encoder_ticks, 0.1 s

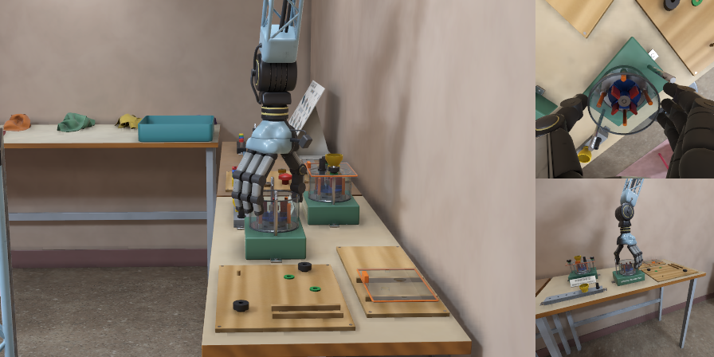R joints 36 78 24 113 69 -26 58, 531 -100 107, -1 -1 -100, -91 -42 1, 125, tips 0 -74 176, 30 72 178, 0 74 178, -30 72 178. Torso joints 908. Camera 5 -1648 484, 31 93 -20, 95 -31 0
2453,2932,2319,3338,2834,1757,2707,125,0,-74,176,30,72,178,0,74,178,-30,72,178,908

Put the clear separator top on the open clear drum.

2453,2932,2319,3338,2834,1757,2707,123,0,-75,176,30,72,178,0,72,178,-30,72,178,908
